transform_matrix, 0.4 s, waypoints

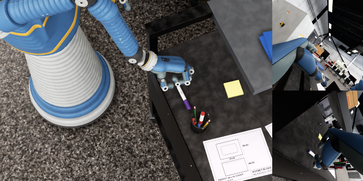R 790 -200 1015, 37 -33 -87, 82 56 13, 22, tips 30 41 176, 31 108 178, 11 70 120, -18 65 107. L 566 -7 1434, 88 -47 -9, -48 -82 -30, 154, tips 26 17 196, 37 -167 199, 7 -168 200, -22 -169 194. Camera 941 -1048 2986, -16 36 -92, 96 29 -5
right matrix: -0.439 0.820 0.367 0.790 0.761 0.557 -0.333 -0.200 -0.478 0.133 -0.868 1.015; gripper: 0.022; thumb: 0.030 0.041 0.176; index: 0.031 0.108 0.178; middle: 0.011 0.070 0.120; ring: -0.018 0.065 0.107
left matrix: -0.070 -0.478 0.875 0.566 -0.310 -0.824 -0.475 -0.007 0.948 -0.304 -0.091 1.434; gripper: 0.154; thumb: 0.026 0.017 0.196; index: 0.037 -0.167 0.199; middle: 0.007 -0.168 0.200; ring: -0.022 -0.169 0.194

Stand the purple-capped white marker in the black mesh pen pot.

right matrix: -0.497 0.799 0.338 0.794 0.720 0.597 -0.353 -0.195 -0.484 0.068 -0.872 0.991; thumb: 0.029 0.042 0.176; index: 0.031 0.109 0.178
left matrix: -0.073 -0.479 0.875 0.566 -0.309 -0.823 -0.476 -0.007 0.948 -0.305 -0.088 1.434
